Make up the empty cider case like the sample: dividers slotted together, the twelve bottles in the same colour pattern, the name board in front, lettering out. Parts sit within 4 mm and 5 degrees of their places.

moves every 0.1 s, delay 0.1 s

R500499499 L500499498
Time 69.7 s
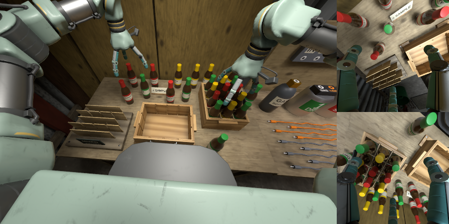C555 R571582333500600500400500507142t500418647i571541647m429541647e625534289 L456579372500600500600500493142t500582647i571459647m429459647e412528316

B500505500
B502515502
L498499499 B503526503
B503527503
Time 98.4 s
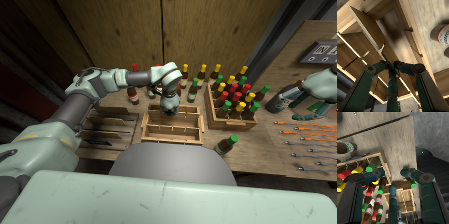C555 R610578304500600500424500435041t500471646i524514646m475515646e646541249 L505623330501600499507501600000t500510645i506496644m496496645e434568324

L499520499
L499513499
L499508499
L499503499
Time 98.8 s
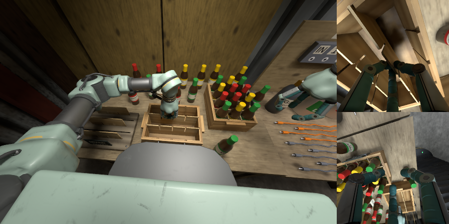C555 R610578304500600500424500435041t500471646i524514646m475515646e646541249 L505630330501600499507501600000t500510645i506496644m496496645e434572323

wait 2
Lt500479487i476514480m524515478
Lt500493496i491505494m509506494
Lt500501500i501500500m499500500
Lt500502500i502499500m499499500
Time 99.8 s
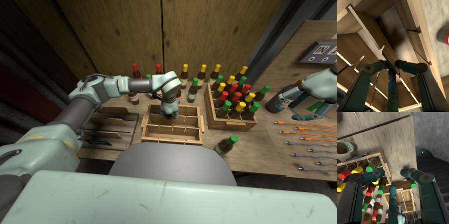C555 R610578304500600500424500435041t500471646i524514646m475515646e646541249 L505630330501600499507501600007t500515645i509494644m493494645e434573322

Lt500503501i505497502m492497501
Lt500500501i504498501
hold
hold
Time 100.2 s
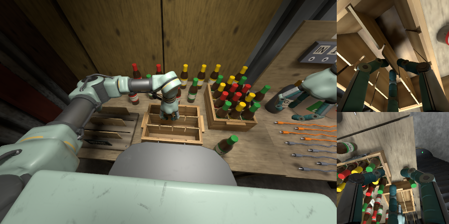C555 R610578304500600500424500435041t500471646i524514646m475515646e646541249 L505630330501600499507501600021t500519646i515491646m484491646e434573322

hold
L499498499
L499495499
L499481499
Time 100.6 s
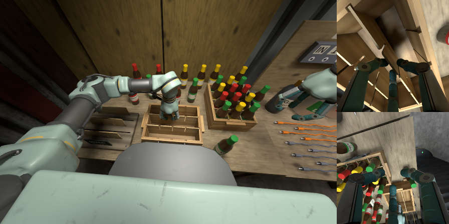C555 R610578304500600500424500435041t500471646i524514646m475515646e646541249 L505630330501600499507501600022t500519646i516490646m484491646e434573322

L497467499
L490459498
L479462494
L461473489
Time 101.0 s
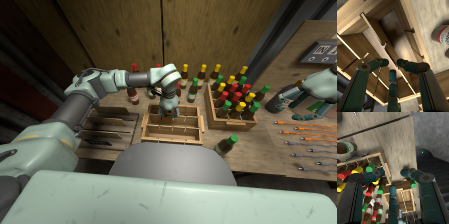C555 R610578304500600500424500435041t500471646i524514646m475515646e646541249 L504621330501600499507500600022t500519646i516490646m484491646e434568324

L444485485
L432494482
L428498480e433500473
L427499480e434499468
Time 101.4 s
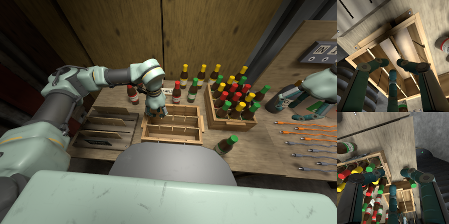C555 R610578304500600500424500435041t500471646i524514646m475515646e646541249 L487616326502600500507500600022t500519646i516490646m484491646e419564321

L428499479500500501500e434499463
L428499480e435495458
L428499480
L427499480500500501500
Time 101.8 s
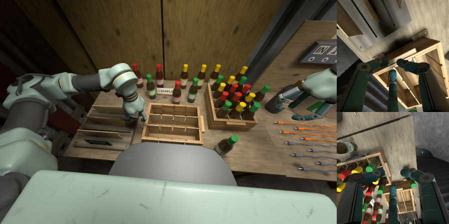C555 R610577304500600500424500435041t500471646i524514646m475515646e647542249 L465616320501600500507500600022t500519646i516490646m484491646e398563309

L427499479
L427499480
L427499480500500501500
L428499480
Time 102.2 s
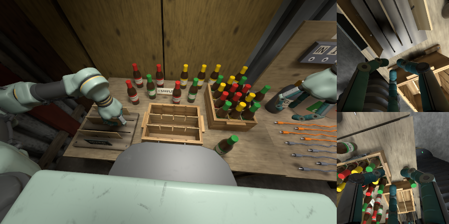C555 R610577304500600500424500435041t500471646i524514646m475515646e647542249 L442616314501600500507500600022t500519646i516490646m484491646e378560291

L429500480
L437507482
L447514485
L466523490
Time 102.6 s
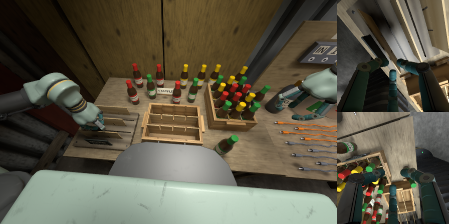C555 R610577305500600500424500435041t500471646i524514646m475515646e647542249 L420617308501600500507500600022t500519646i516490646m484491646e365554268

L481528494
L493530498
L498528499501500501500
L500520499
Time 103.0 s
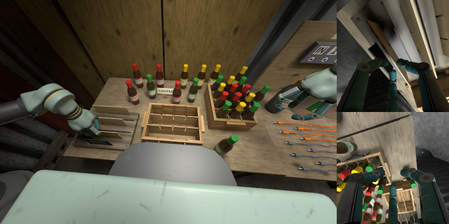C555 R610577305500600500424500435041t500471646i524514646m475515646e647542249 L414626306500600500507500600022t500519646i516490646m484491646e362554260

hold
hold
hold
hold
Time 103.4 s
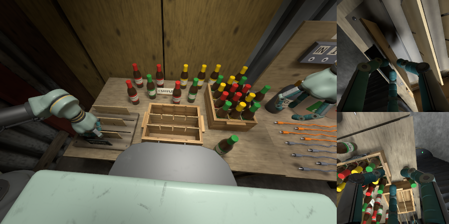C555 R610577305500600500424500435041t500471646i524514646m475515646e647542249 L413630306500600500507500600022t500519646i516490646m484491646e362556261

hold
hold
hold
L501499500
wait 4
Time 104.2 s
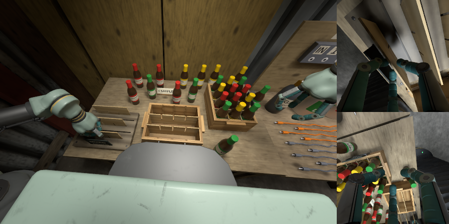C555 R610577305500600500424500435041t500471646i524514646m475515646e647542249 L414630306500600500507500600022t500519646i516490646m484491646e362556261

Lt500495500i496502500m504502500
hold
Lt500495500i496502500
Lt500495500i496503500m504502500
Lt500495500i496503500m504502500
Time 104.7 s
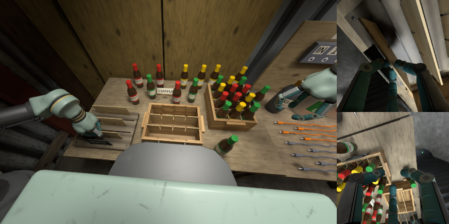C555 R610577305500600500424500435041t500471646i524514646m475515646e647542249 L414630306500600500507500600013t500513647i513492646m487493646e362556261

Lt500495500i496503500m504502500
Lt500501500i500501500m504503500
Li501500500m504503500
Lt500501499m505504499
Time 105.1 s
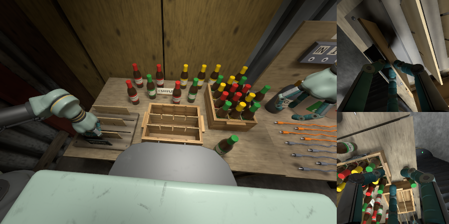C555 R610577305500600500424500435041t500471646i524514646m475515646e647542249 L414630306500600500507500600008t500512647i510494647m491494647e362556261

Lm505504499
Lt500487494i486508492m513508491
Lt500476486i473516480m524515479
Lt500469479i466520469m530520468
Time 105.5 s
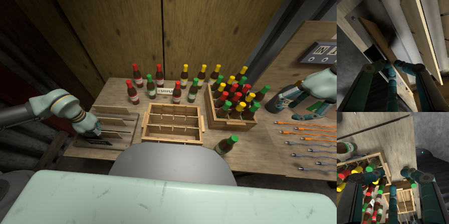C555 R610577305500600500424500435041t500471646i524514646m475515646e647542249 L414630306500600500507500600001t500511646i508495645m496496646e362556261

Li469518470
L500493499t500472480m530519469
L500482498i470518471
L500467499
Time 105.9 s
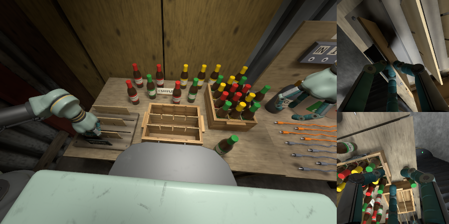C555 R610577305500600500424500435041t500471646i524514646m475515646e647542249 L414630306500600500507500600000t500509646i506496644m496496645e362556261

L500452499
L501440499
L501431498
L508431499499503500500
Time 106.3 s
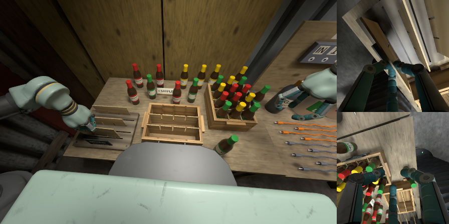C555 R610577305500600500424500435041t500471646i524514646m475515646e647542249 L414615306500600501507499600000t500509646i506496644m497496645e362552259

L521438501499508499500
L537454504499515499500e514493545
L551473506499520499500e522496558
L559488507499524500500e529498566
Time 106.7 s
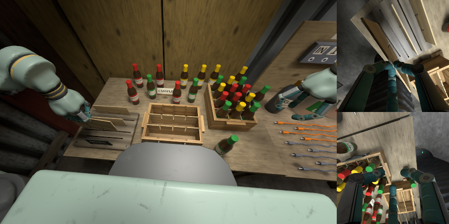C555 R610577305500600500424501435041t500471646i524514646m475515646e647542249 L421597307500600500517500599000t500509646i506496644m497496645e363549265

L563496508499525500500
L564499508499526499500
L564499508499526499500
L564499507499526499500
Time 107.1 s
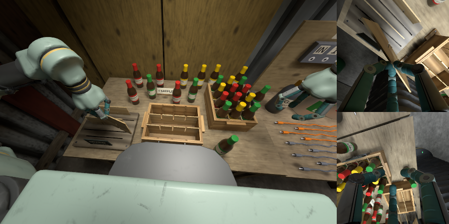C555 R610577305500600500424500435041t500471646i524514646m475515646e647541249 L440595310500600499543501590000t500509646i506496644m497496645e373548286

L564499507499526499500
L565499508499525499500
L565499508499525499500
L564499508499525499500
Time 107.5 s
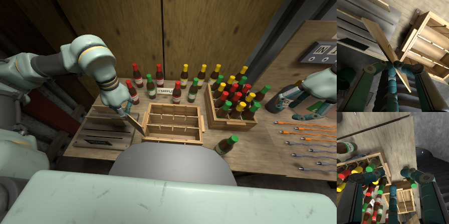C555 R610577304500600500424500435041t500471646i524514646m475515646e647541249 L461595313500600497567502575000t500509646i506496644m497496645e390549305

L564499508499526498500
L563499508499526498500
L563499507499526498500
L563498507499526499500
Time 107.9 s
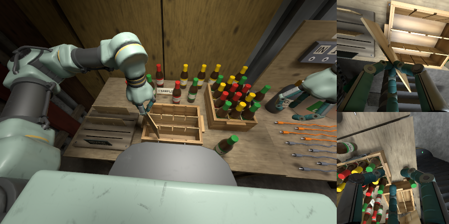C555 R610577304500600500424500435041t500471646i524514646m475515646e647541249 L481595316500600495585502553000t500509646i506496644m497496645e409547318

L564498508500526499500
L564499508500526499500
L563499508500525498500e563496512
L563499508499525498500
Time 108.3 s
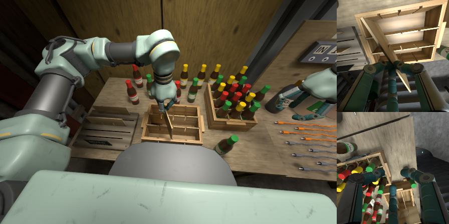C555 R610577304500600500424500435041t500471646i524514646m475515646e646541249 L502595318500600495596502526000t500509646i506496644m497496645e430544325

L562500508499525498500
L555506507499523499500
L543514505500518499500
L527516503500511499500
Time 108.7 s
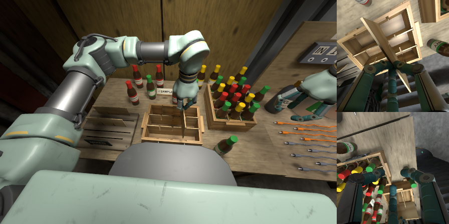C555 R610579304500600500424500435041t500471646i524514646m475515646e646542249 L521597321499600493600501500000t500509646i506496644m497496645e449544327

L513512501
hold
hold
hold
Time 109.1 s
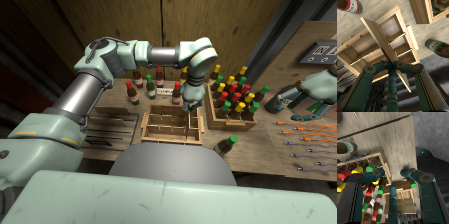C555 R610578304500600500424500435041t500471646i524514646m475515646e646542249 L526601322499600493600500493000t500509646i506496644m497496645e456545327

hold
hold
hold
L498498498
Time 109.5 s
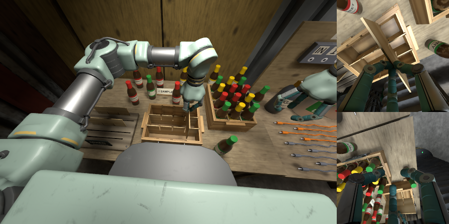C555 R610578304500600500424500435041t500471646i524514646m475515646e646542249 L526601322499600493600500493000t500509646i506496644m497496645e456545327

hold
hold
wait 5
L497496498
L496494498500499500500
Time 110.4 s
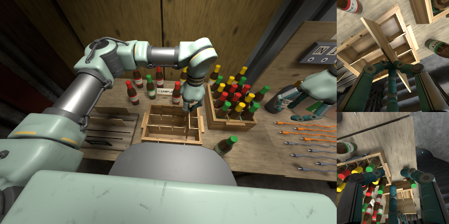C555 R610578304500600500424500435041t500471646i524514646m475515646e646542249 L526601322499600493600500493000t500509646i506496644m497496645e456545327

L496495498
L497499498
L498503498
L499505499
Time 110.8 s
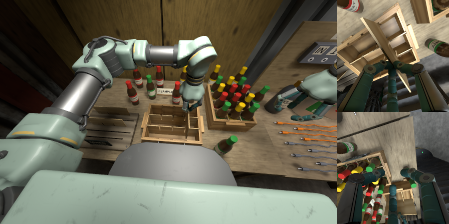C555 R610578304500600500424500435041t500471646i524514646m475515646e646542249 L525600322499600493600500494000t500509646i506496644m497496645e455545327

L499506499
L499505499
L499505500
L499504501
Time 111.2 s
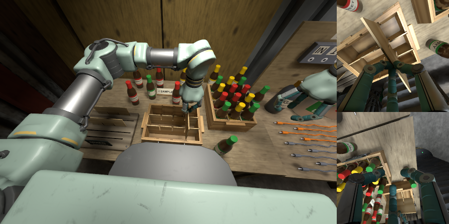C555 R610578304500600500424500435041t500471646i524514646m475515646e646542249 L525603322499600493600500494000t500509646i506496644m497496645e455546327

L499503502501500500500
L499503501
L499504499503500499500
L499505496504500499500
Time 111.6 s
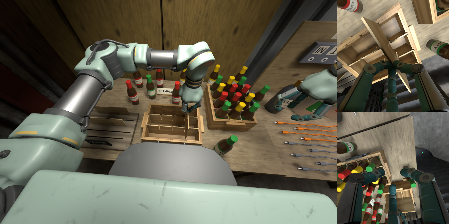C555 R610578304500600500424500435041t500471646i524514646m475515646e646542249 L525604322499600494600500494000t500509646i506496644m497496645e455547327

L499507494505500499500
L498508494505500499500
L498510495504500500500
L498513496
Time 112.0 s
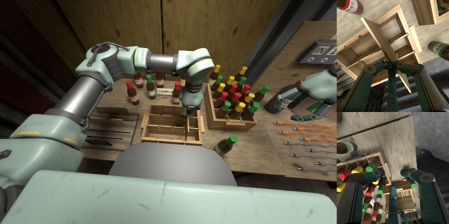C555 R610578304500600500424500435041t500471646i524514646m475515646e646542249 L526607321500600499600500494000t500509646i506496644m497496645e455548327

L499518496
L499524497
L499530497e500524499
L498533498e501529498
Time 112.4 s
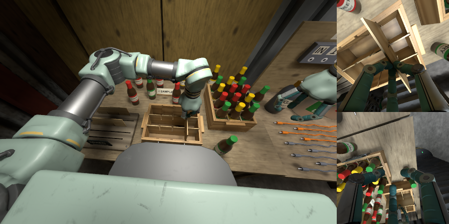C555 R610578304500600500424500435041t500471646i524514646m475515646e646542249 L525613320500600500600500494000t500509646i506496644m497496645e455552327

L499533499e499527498
L499531499e502525497
L499525499e502519497
L499520499e500514498
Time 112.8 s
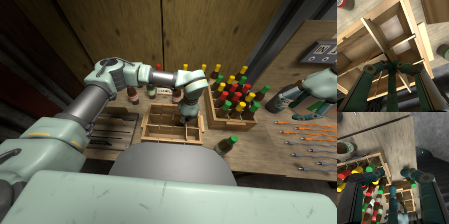C555 R610577304500600500424500435041t500471646i524514646m475515646e646541249 L525623320500600500600500494000t500509646i506496644m497496645e455559326

L499512499e499508499
L499508499e500507499
Le501505499
hold
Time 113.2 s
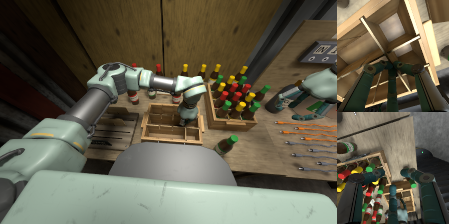C555 R610577304500600500424500435041t500471646i524514646m475515646e646541249 L525627320500600500600500494000t500509646i506496644m497496645e455563326

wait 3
Lt500485492i483510488m517511487
Lt500500499i499500500m501500500
Lt500501500i501499500m499499500
Lt500502500i502499500m498499500
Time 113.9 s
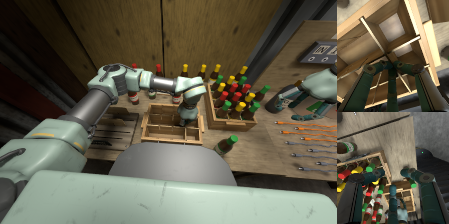C555 R610578304500600500424500435041t500471646i524514646m475515646e646542249 L525628320500600500600500494001t500510646i507495645m496495645e455564326

Lt500503499i502499499m497499499
Lt500507500i505498500m492496500
Lt500508500i506497501m491496501
Lt500504501i506497501m492497501
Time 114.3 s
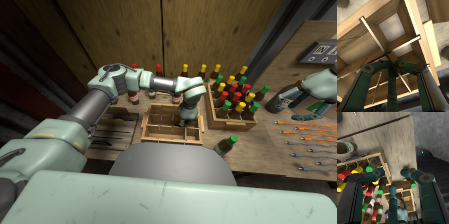C555 R610578304500600500424500435041t500471646i524514646m475515646e646542249 L525628320500600500600500494009t500515646i510493645m492493645e455564326

Li504498501m495499501
hold
Lm497500500
hold
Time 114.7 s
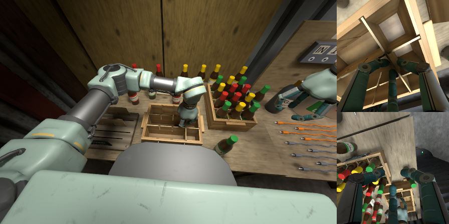C555 R610578304500600500424500435041t500471646i524514646m475515646e646542249 L525628320500600500600500494020t500519647i515491646m486490646e455564326

Lm497500501
L499498499m497500501
L498489499
L498474499m497500501
L494463499500498499500
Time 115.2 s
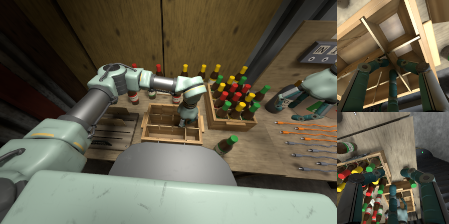C555 R610578304500600500424500435041t500471646i524514646m475515646e646542249 L525627320500600500600500494022t500519647i516490646m483491646e455563326

L487459499500495500500m500499500
L474467500500490500500m501500500
L458479501500484500500
L445490502500479500500
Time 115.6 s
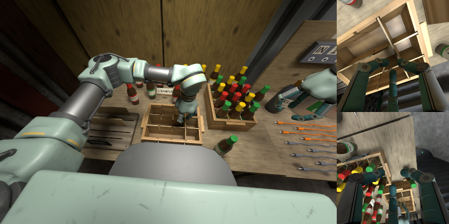C555 R610578304500600500424500435041t500471646i524514646m475515646e646542249 L521615321500600500600500500022t500519647i516490646m483490647e452556327

L438497503500476500500
L436500503500475500500
L436501502500474500500
L436501502500474500500e438509483
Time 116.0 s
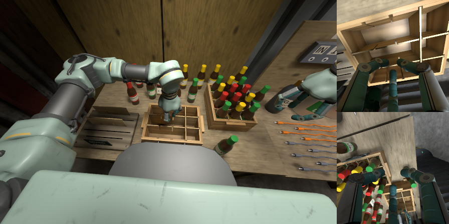C555 R610578304500600500424500435041t500471646i524514646m475515646e646542249 L502614322500600500597500526022t500519647i516490646m483491647e434556326

L436501502500474500500e438510479
L436501503500475500500
L436501502500475500500
L436501503500475501500
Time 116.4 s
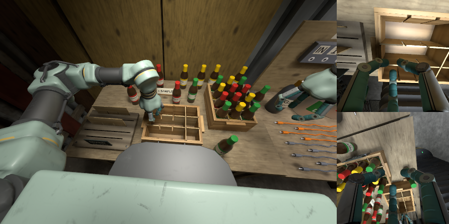C555 R610578304500600500424500435041t500471646i524514646m475515646e647542249 L482615323501600500585499552022t500519647i516490646m483491647e414559320

L436501502500475501500
L436501502500475501500
L436500502500474500500
L436500503500474500500
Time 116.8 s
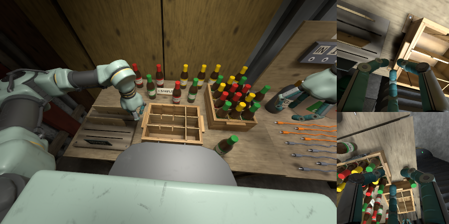C555 R610578304500600500424500435041t500471646i524514646m475515646e647542249 L462616324500600500568500573022t500519647i516490646m483491647e396559309

L436500503500474500500
L436501503500475500500
L437500502500475500500
L437501502500475500500
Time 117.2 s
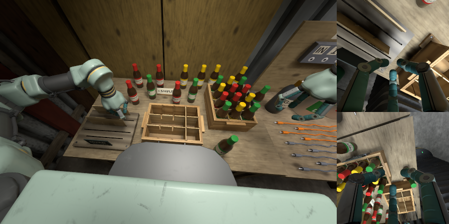C555 R610578304500600500424500435041t500471646i524514646m475515646e647542249 L442616325500600500545500589022t500519647i516490646m483491647e381558295

L437500502500475500500
L440504502500476500500
L447512502500479501500
L461520501500484501500
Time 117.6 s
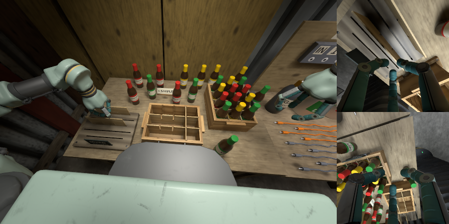C555 R610578304500600500424500435041t500471646i524514646m475515646e647542249 L423617326501600500519500598022t500519647i516490646m483491647e371557281

L477527501
L490529500
L497530499
L500524499
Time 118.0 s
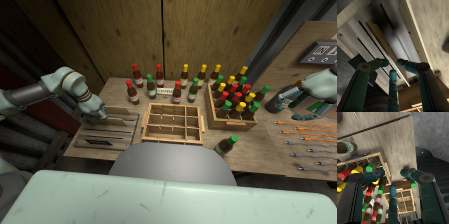C555 R610578305500600500424500435041t500471646i524514646m475515646e647542249 L415625327500600500508500600022t500519647i516490646m483491647e368558275

L500515499
L500506499
hold
hold
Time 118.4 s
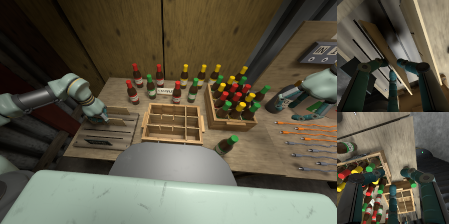C555 R610578304500600500424500435041t500471646i524514646m475515646e647542249 L415631327500600500508500600022t500519647i516490646m483491647e368561275

hold
hold
hold
L501499499
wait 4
Lt500495500i497502500m505502500
hold
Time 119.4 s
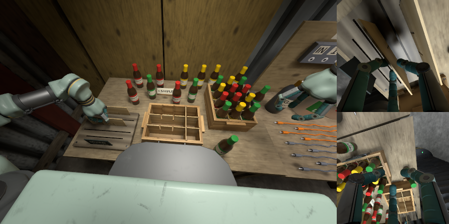C555 R610578304500600500424500435041t500471646i524514646m475515646e647542249 L415631327500600500508500600022t500519647i516490646m483491647e368561275

Lt500495500i496503500m505503500
Lt500495500i496503500m505503500
Lt500495500i496502500m505503500
Lt500495500i496502500m505503500
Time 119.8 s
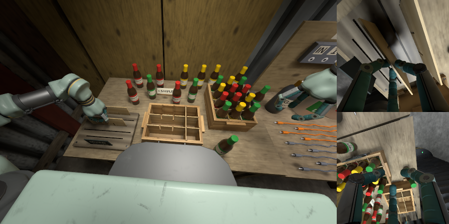C555 R610578304500600500424500435041t500471646i524514646m475515646e647542249 L415631327500600500508500600011t500513647i512493646m489493647e368561275

Lt500500499i496503500m501501499
Lt500501499i496503500
Li495504500
Lt500499499i497503499m501501499
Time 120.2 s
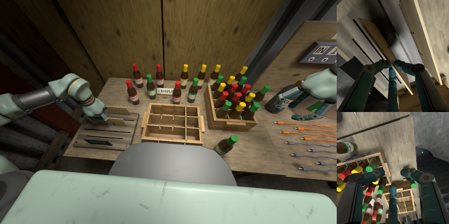C555 R610578304500600500424500435041t500471646i524514646m475515646e647542249 L415631327500600500508500600006t500512647i508494647m491494647e368561275

Lt500487494i486509490m514509491
Lt500477486i475515477m527516479
Lt500470480i468519467m533519469
hold
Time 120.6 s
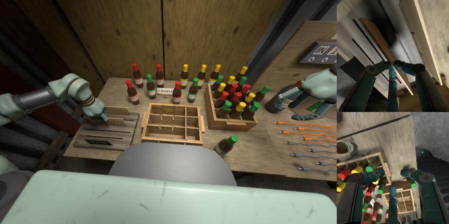C555 R610578304500600500424500435041t500471646i524514646m475515646e647542249 L415631327500600500508500600000t500511646i505496646m494496645e368561275

L500493499
L500482499
L500467500
L500452499
